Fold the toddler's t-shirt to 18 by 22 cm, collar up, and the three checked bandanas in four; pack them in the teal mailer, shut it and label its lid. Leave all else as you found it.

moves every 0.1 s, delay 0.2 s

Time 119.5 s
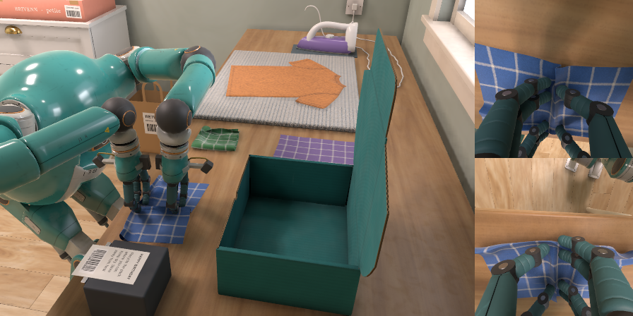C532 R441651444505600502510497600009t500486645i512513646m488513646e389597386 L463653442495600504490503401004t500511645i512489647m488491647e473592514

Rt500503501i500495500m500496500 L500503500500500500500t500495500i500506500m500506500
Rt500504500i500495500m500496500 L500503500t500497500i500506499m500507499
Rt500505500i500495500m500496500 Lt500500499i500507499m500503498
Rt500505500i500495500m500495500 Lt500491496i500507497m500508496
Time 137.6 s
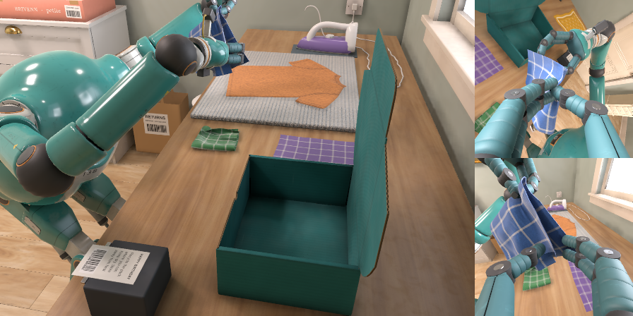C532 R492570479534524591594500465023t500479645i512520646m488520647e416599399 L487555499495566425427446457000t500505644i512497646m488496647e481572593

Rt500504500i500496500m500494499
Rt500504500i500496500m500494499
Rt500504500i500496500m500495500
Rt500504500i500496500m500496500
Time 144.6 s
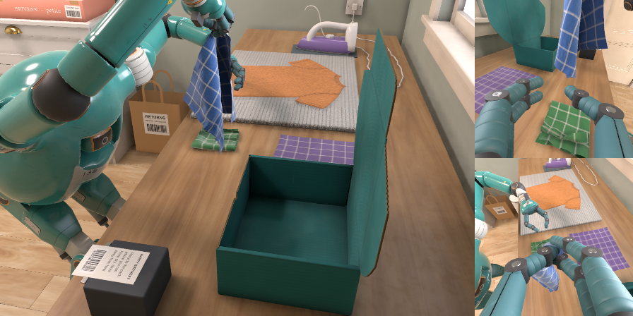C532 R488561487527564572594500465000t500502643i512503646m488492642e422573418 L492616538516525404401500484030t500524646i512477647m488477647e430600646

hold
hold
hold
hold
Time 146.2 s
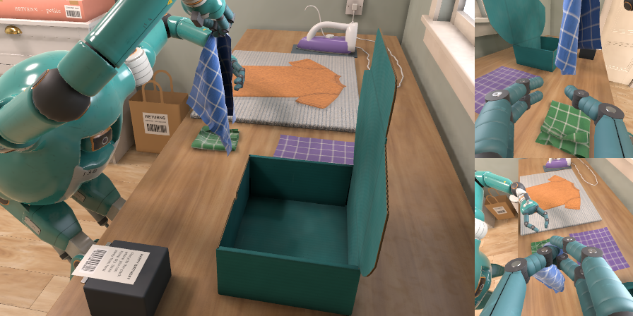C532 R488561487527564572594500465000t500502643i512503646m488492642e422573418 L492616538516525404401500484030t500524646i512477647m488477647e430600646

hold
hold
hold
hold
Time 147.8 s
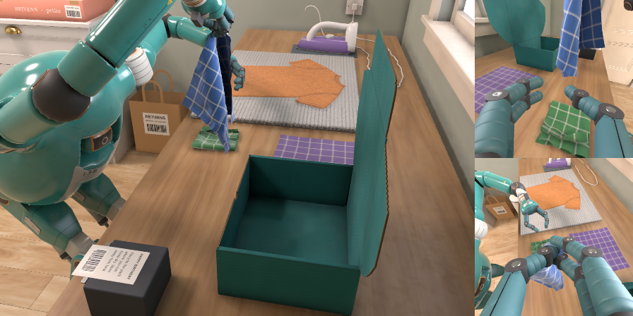C532 R488561487527564572594500465000t500502643i512503646m488492642e422573418 L492616538516525404401500484030t500524646i512477647m488477647e430600646

hold
hold
hold
hold
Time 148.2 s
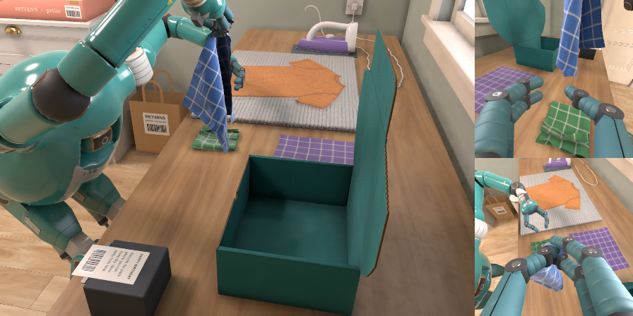C532 R488561487527564572594500465000t500502643i512503646m488492642e422573418 L492616538516525404401500484030t500524646i512477647m488477647e430600646

hold
hold
hold
hold
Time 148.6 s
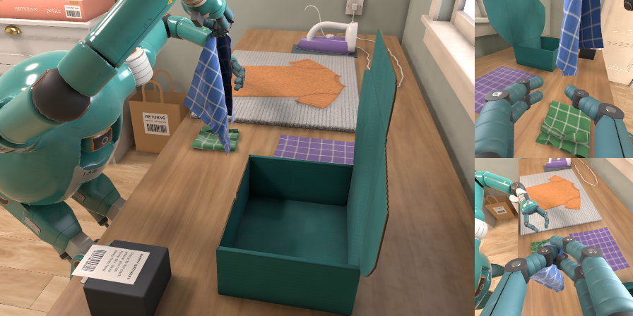C532 R488561487527564572594500465000t500502643i512503646m488492642e422573418 L492616538516525404401500484030t500524646i512477647m488477647e430600646

hold
R501500500500502500500 L500500499
R502500500500504500500 L501499498
R503499499500507500500 L500498496
R504499499500509500500 L500497495
R504500499500510500500 L500497495
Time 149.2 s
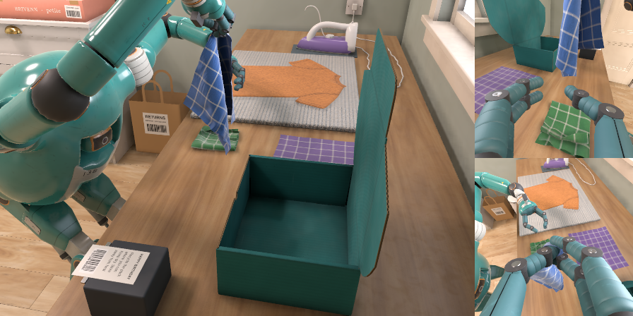C532 R489561487530564571592500461000t500502643i512503646m488492642e421572417 L492615537516525404401500484030t500524646i512477647m488477647e431599646

R505501499500510500500 L500497495
R506500498500511500500 L500496495500501500500
R505500498500511500500 L500496494
R505500499500511500500 L500497494
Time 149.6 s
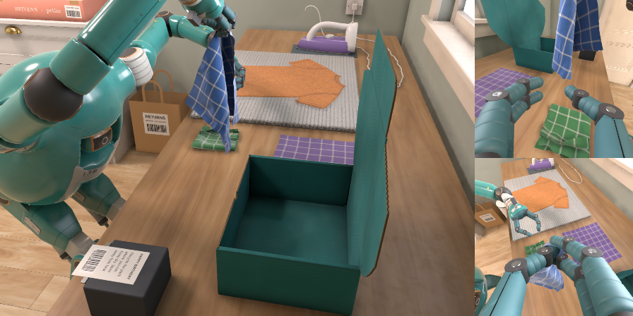C532 R492561487541564565585500448000t500501643i512502646m488492642e419571416 L492614535515525404401500484030t500524646i512477647m488477647e433598646

R505500499500511500500 L500497494
R505499499500511500500e493491500 L500496495501500500500
R506500498500511500500 L500496495
R506500499500511500500e498495502 L500496494
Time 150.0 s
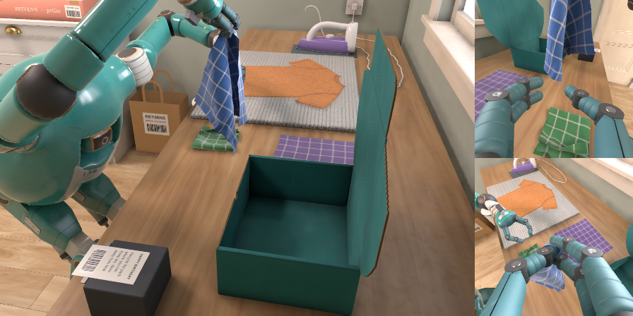C532 R494561486551564558575500434000t500502643i512502646m488492642e417568415 L492612532515525404401500485030t500524646i512477647m488477647e435597645

R506501499500511500500e502500502 L500497494500501500500
R505500499500511500500e502499503 L500497495
R505500499500511500500e503499504 L500496495
R505500499500511500500e504498505 L500496494
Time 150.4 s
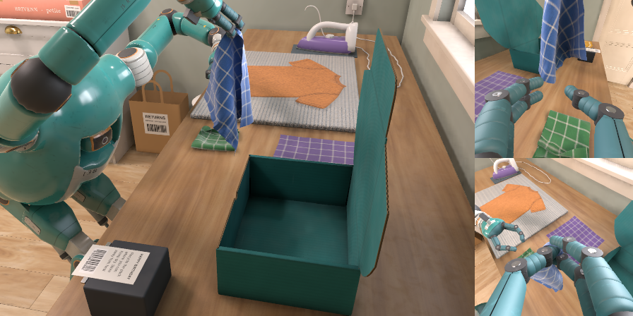C532 R497561485560564549563500423000t500502643i512502646m488492642e416567416 L492611530514526404401500486030t500524646i512477647m488477647e437596644

R506500499500511500500e504497506 L500497494
R506500499500512500500e504498506 L500497494
R506500499500512500500e506500507 L499496495500501500500
R506500499500511500500e505498508 L499496495
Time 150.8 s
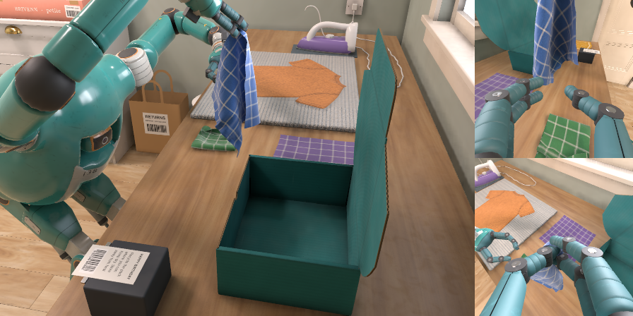C532 R500561484567564538549500413000t500502643i512502646m488492642e418567418 L492609527514526404401500486030t500524646i512477647m488477647e439595643

R506500499500511500500e505498508 L500497494
R505500499499511500500e507500509 L500497494
R506500499500511500500 L500496495
R506500499500510500500 L500496495
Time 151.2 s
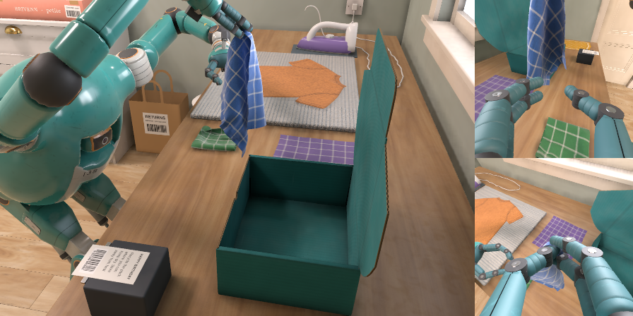C532 R502560483572564526534500406000t500502643i512502646m488492642e420566422 L492608525513526404401500487030t500524646i512477647m488477647e442594642

R505499500500510500500e504497509 L500497495501500500500
R504500500500508500500e507502508 L500498496
R503501500500505500500e506503506 L501499498
hold
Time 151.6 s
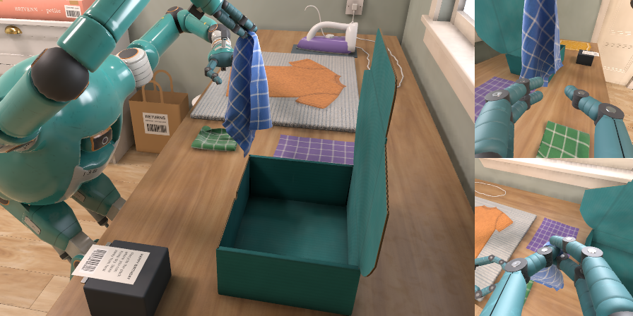C532 R504560483575564515519500402000t500502643i512502646m488492642e423566426 L492606523513526404401501487030t500524646i512477647m488477647e444593641

hold
hold
hold
hold
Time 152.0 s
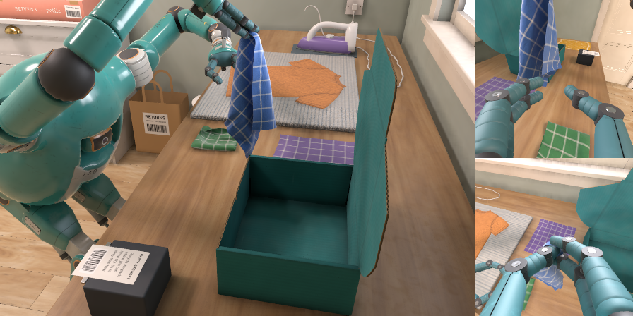C532 R505561483576564512516500401000t500502643i512502646m488492642e423566426 L492606522513526404401500487030t500524646i512477647m488477647e444593641

hold
hold
hold
hold
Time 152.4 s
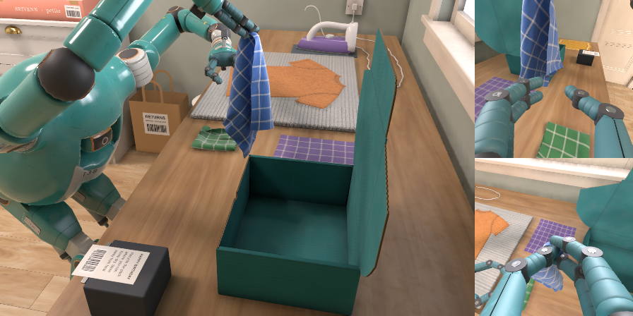C532 R505561483576564513517500401000t500502643i512502646m488492642e423566426 L492606522513526404401500487030t500524646i512477647m488477647e444593641

hold
hold
hold
hold
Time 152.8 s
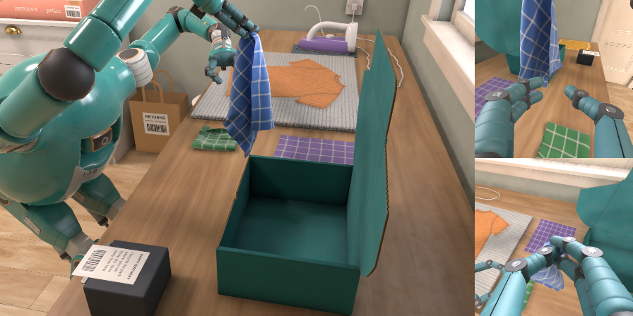C532 R505561483576564513517500401000t500502643i512502646m488492642e423566426 L492606522513526404401500487030t500524646i512477647m488477647e444593641

hold
hold
L501500496
L502500492
L504501488
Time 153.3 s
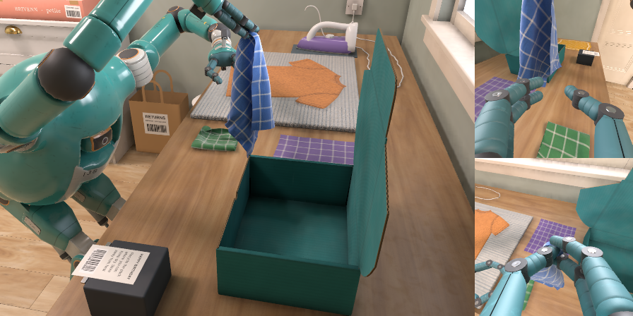C532 R505561483576564513517500401000t500502643i512502646m488492642e423566426 L492606522513526404401500487030t500524646i512477647m488477647e444593641

L505501485
L505501483
L505501484
L504501487
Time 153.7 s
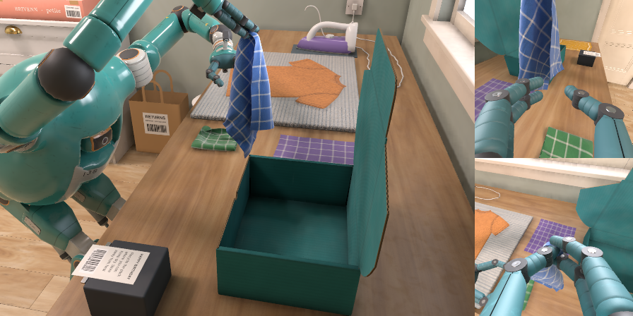C532 R505561483576564512517500401000t500502643i512502646m488492642e423566426 L494606516513526404401500487030t500524646i512477647m488477647e451592638

L503500491
hold
L500500499
hold
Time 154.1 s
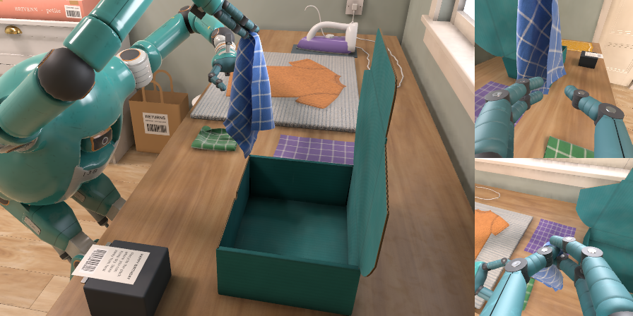C532 R505561483576564513517500401000t500502643i512502646m488492642e423566426 L495607511513526404401500487030t500524646i512477647m488477647e455592635

hold
hold
hold
hold
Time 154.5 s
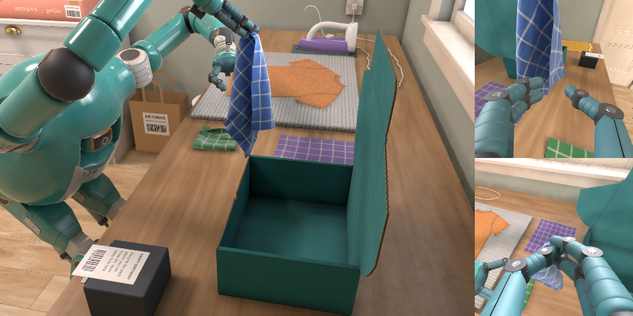C532 R505561483576564513517500401000t500502643i512502646m488492642e423566426 L495607511513526404401500487030t500524646i512477647m488477647e456592635

hold
L501500497
L501500493
L502501489
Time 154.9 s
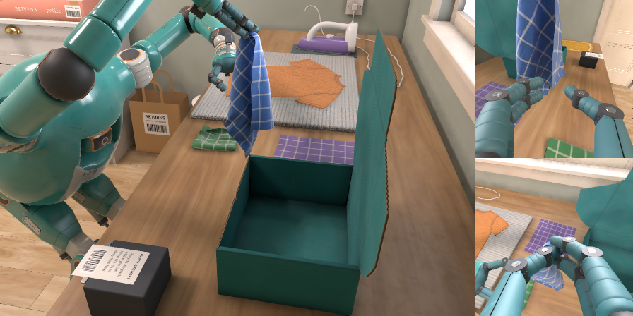C532 R505561483576564513517500401000t500502643i512502646m488492642e423566426 L495607511513526404401500487030t500524646i512477647m488477647e456592635

L502501486
L502501484
L502501485
L501501488
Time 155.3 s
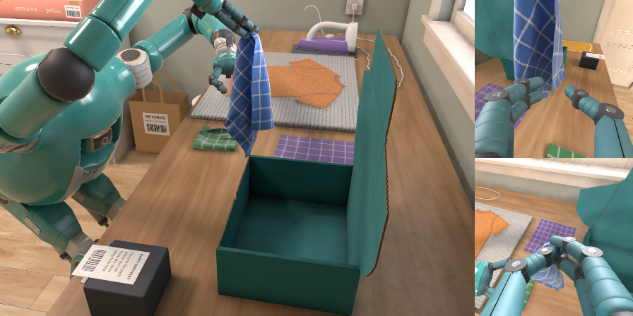C532 R505561483576564513517500401000t500502643i512502646m488492642e423566426 L496607506513526404401500487030t500524646i512477647m488477647e462592631

L500500492
L500500496
hold
hold
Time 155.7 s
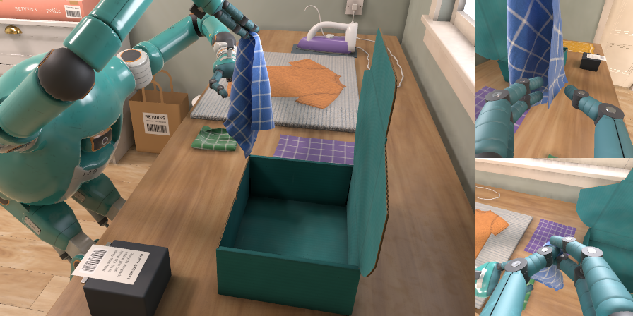C532 R505561483576564513517500401000t500502643i512502646m488492642e423566426 L496607501513526404401501487030t500524646i512477647m488477647e465593629

Lt500495500i500504500m500505500
Li500505500m500506500
Lt500495500i500505500m500506500
Lt500495500i500505500m500506500
Lt500495500i500505500m500506500
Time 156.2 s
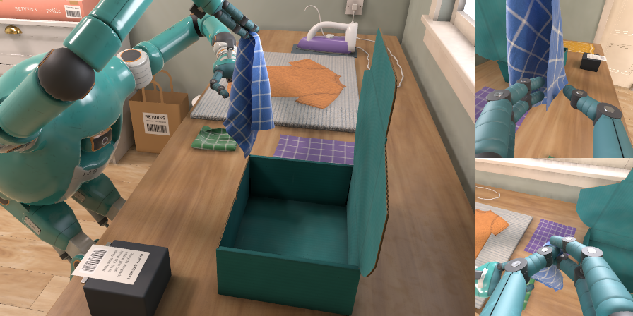C532 R505561483576564513517500401000t500502643i512502646m488492642e423566426 L496607501513526404401500487022t500520646i512481647m488481647e465593629

Lt500495500i500505500m500506500
Lt500495500i500505500m500506500
Lt500495500i500505500m500506500
Lt500495500i500505500m500506500
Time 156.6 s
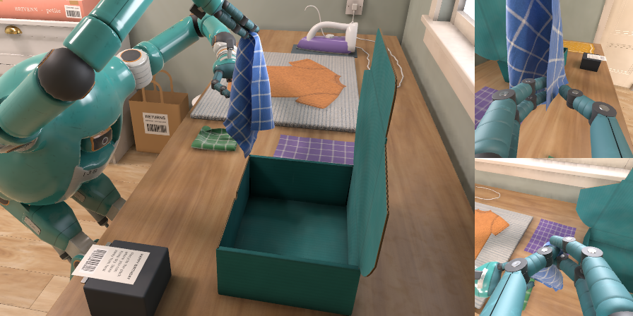C532 R505561483576564513517500401000t500502643i512502646m488492642e423566426 L496607501513526404401501487010t500514646i512486647m488487647e465593629

Lt500495500i500506500m500506500
Lt500495500i500506500
Lt500495500i500506500m500506500
Lt500494499i500506499m500506499
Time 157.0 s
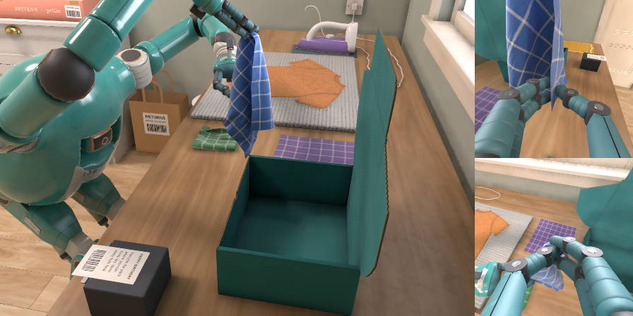C532 R505561483576564513517500401000t500502643i512502646m488492642e423566426 L496607501513526404401500487000t500508646i512492647m488494647e465593629

Lt500497499i500502499m500503499
Lt500486493i500511495m500512494
Lt500475485i500520489m500521488
Lt500468478i500526485m500527484
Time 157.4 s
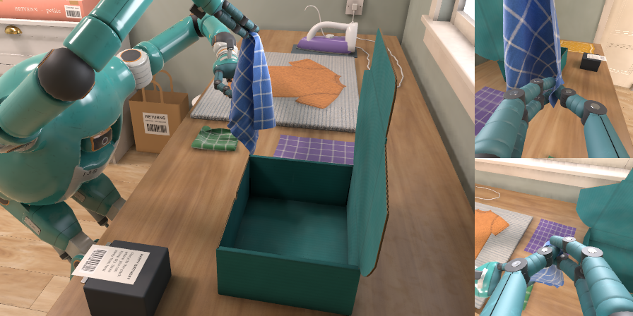C532 R505561483576564513517500401000t500502643i512502646m488492642e423566426 L496607501513526404401501487000t500507647i512494647m488495648e465593629

Lt500469479
hold
hold
hold
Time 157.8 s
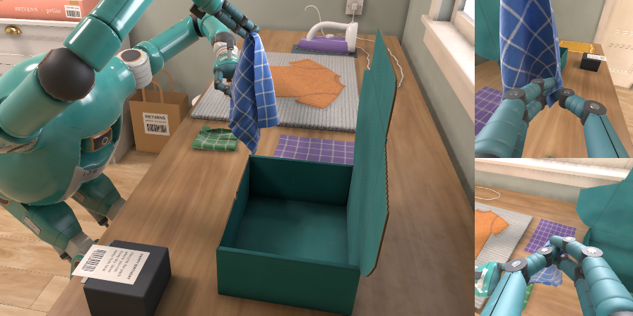C532 R505561483576564513517500401000t500502643i512502646m488492642e423566426 L496607501513526404401501487000t500504645i512497646m488497647e465593629

hold
hold
R498500496500498501500 L500496500502501501500
R496500491499494501500 L499492500505502501500
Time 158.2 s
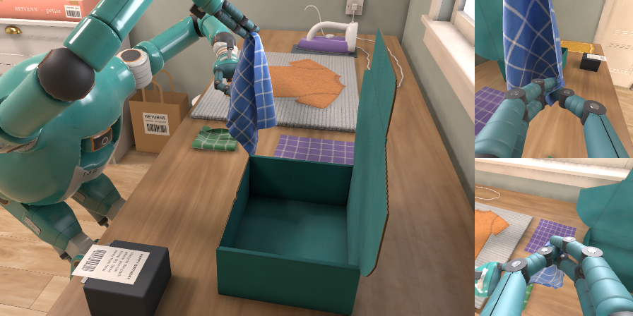C532 R505561483576564513517500401000t500502643i512502646m488492642e423566426 L496607501513526404401500487000t500504645i512497646m488497647e465593629

R493500484499490502500 L499486499507503500500
R491501481499487503500 L499482498509504500500
R490502478499486503500 L499481498511504500500
R490502477499484503500 L499480498512505500500e514492484
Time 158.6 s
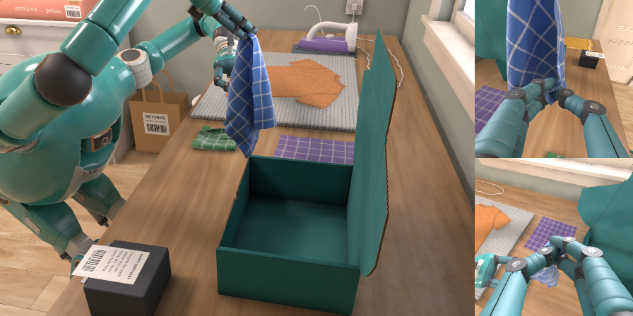C532 R503561478572566520527499404000t500502643i512502646m488492642e421569420 L496603501509534406400501491000t500504645i512497646m488497647e468593626

R490503476498483504500 L499481497512505501500
R490504476498483504500 L499482496512505501500
R490505477498484504500 L499485496513505501500
R490505477498484504500 L499487495513505500500
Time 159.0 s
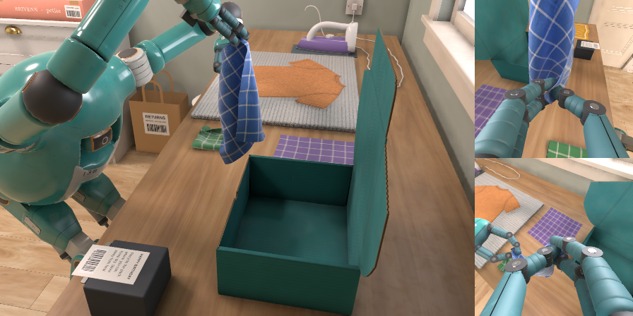C532 R498562469562570534550499413000t500502643i512502646m488492642e419574414 L495595500502550413400501498000t500504645i512497646m488498647e475589618

R491506477498483503500 L499489494512504499500
R491507478497483503500 L500491494512504499500
R491510478496484503500 L500493494513505499500
R491512479495484503500 L500494492514505499500
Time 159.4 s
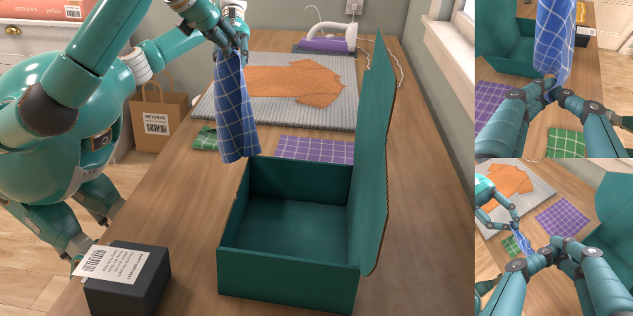C532 R493565459548574546570499428000t500502642i512502646m488492642e419577411 L495590498497565424400501505000t500503645i512497646m488498647e481585606

R491515478495484503500 L500494490514505498500t500472481
R491517478496483502500 L500494489513505498500
R492520479496483502500 L500495489513504498500
R492521479495484503500e500504498 L500496488513504498500
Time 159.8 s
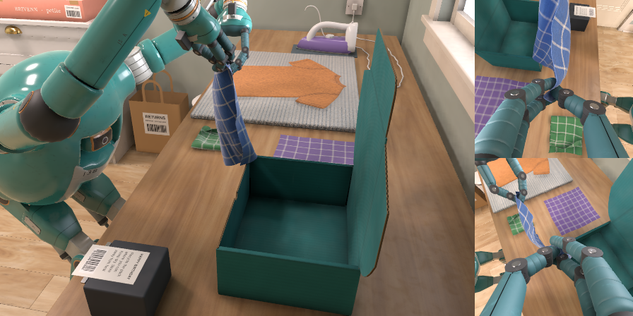C532 R489570449533579551585499447000t500502642i512502646m488492642e419580410 L495588495493579440401501513000t500503644i512497646m488499646e486579591

R492522481496485503500e499502497 L501496487512505498500
R493520482496486502500e497501497 L501498488512504498500
R495517486497489502500e497501498 L500499490509503499500
R496511491498492501500e497500498 L500499493506502499500
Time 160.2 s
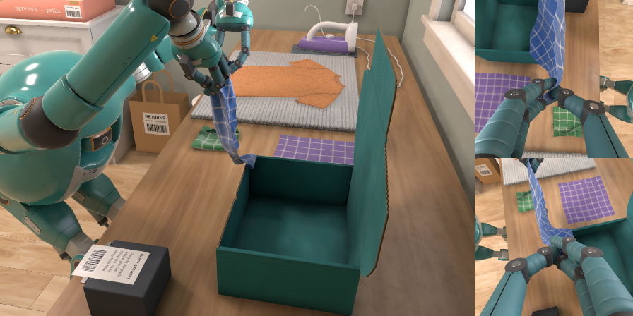C532 R485580441518583553595499469000t500502642i512502646m488492642e419581408 L495586490492590456402501520000t500503644i512497646m488499646e486573576

R498506496 Lm500523486
R499502499499499500500
L500500500500500500500
hold
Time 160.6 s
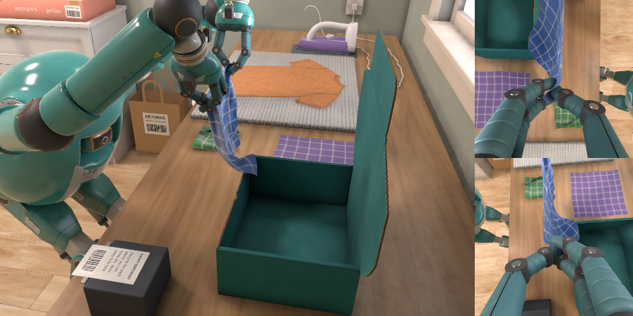C532 R484584437512584552598500478000t500502642i512502646m488492642e418581407 L495586488492593464402500522000t500503644i512497646m488499646e486571571

hold
hold
hold
hold
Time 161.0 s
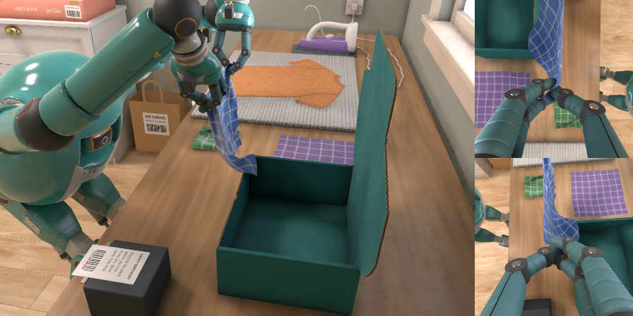C532 R484584437512585552598500478000t500502642i512502646m488492642e418581407 L495586488492593464402500522000t500503644i512497646m488499646e486571571

R495496501 L495497502
R489492502499500500500e491491496 L489494503
R481489504e485491492 L481490505e495492506
R475488505499500501500e484494490 L475490507
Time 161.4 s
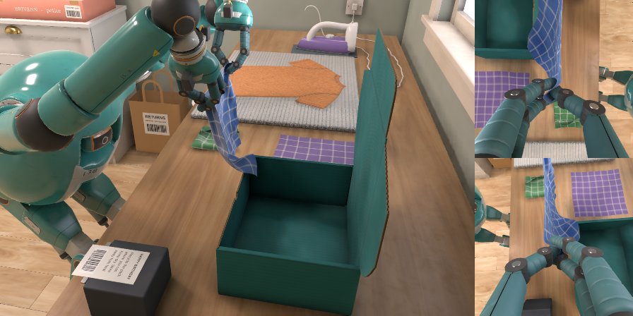C532 R481582438512585551598499478000t500502642i512502646m488492642e416580407 L493585488492593463402500522000t500503644i512497646m488499646e485571572

R471490506498500501500 L472492507
R469493506 L470495508
R469499506498499501500 L470499508
R469504505498499501500 L470504508
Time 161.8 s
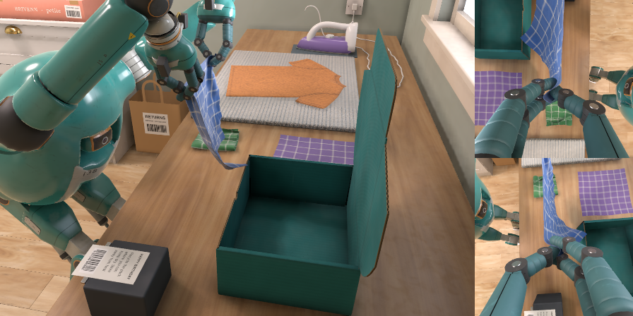C532 R469578440512586549597499478000t500502642i512502646m488492642e408579401 L481581491492593463402500522000t500503644i512497646m488499646e483568576

R471509505498500501500 L472508508
R474512505 L474510508e502505506
R480512504 L480511506e503506503
R486510502499499500500 L487509504
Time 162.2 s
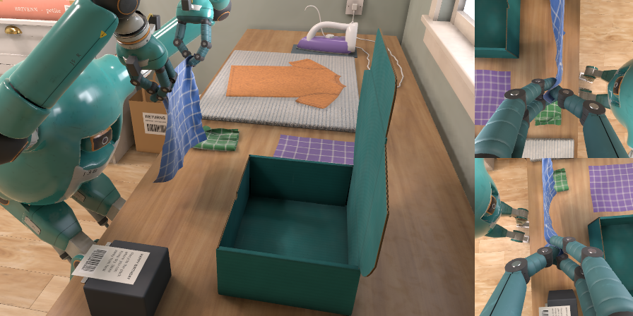C532 R457581443511588546597499478000t500502642i512502646m488492642e399581395 L469584495492593463402500522000t500503644i512497646m488499646e483568580

R493505501 L494504502
L498501501501500500500
R500500500500500501500 L500501500
hold
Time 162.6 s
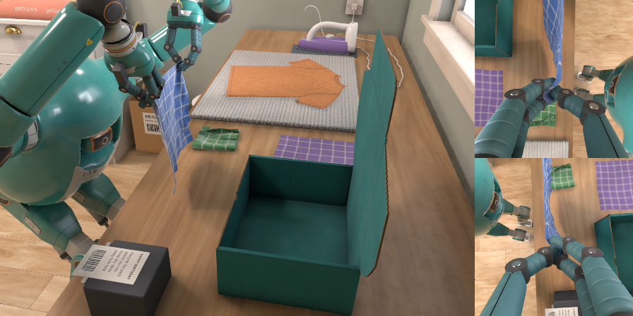C532 R453584443511588546598499478000t500502642i512502646m488492642e396583393 L465586496492593464402500522000t500503644i512497646m488499646e483569581

hold
hold
hold
hold
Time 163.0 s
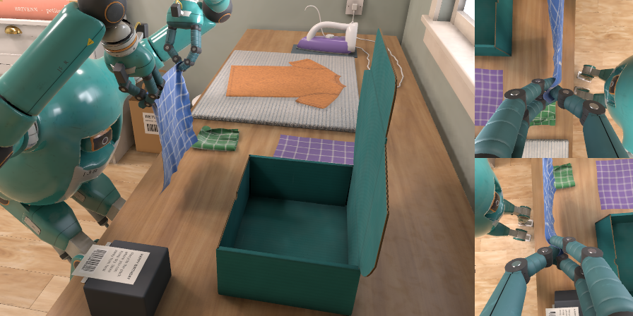C532 R453584443510588546598500478000t500502642i512503646m488492642e396583393 L465586496492593464402500522000t500503644i512497646m488499646e483569581

hold
hold
hold
hold
